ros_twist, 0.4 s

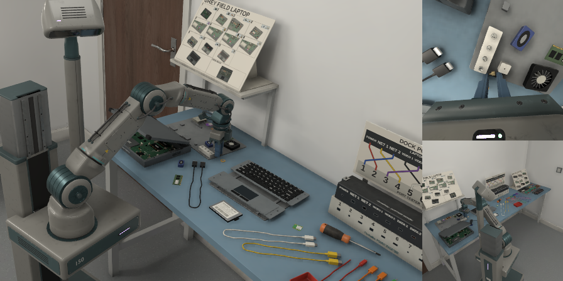R 207 633 22, -2 6 -100, -21 98 6, 16. Base. Camera 1124 -801 1013, -49 73 -48, 80 59 8

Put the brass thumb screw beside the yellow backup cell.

twist: {linear: {x: -0.001, y: -0.001, z: -0.006}, angular: {x: 0.00, y: 0.00, z: 0.00}}
gripper: {position: 0.009}
cmd_vel: {linear: {x: 0.000, y: 0.000}, angular: {z: 0.000}}
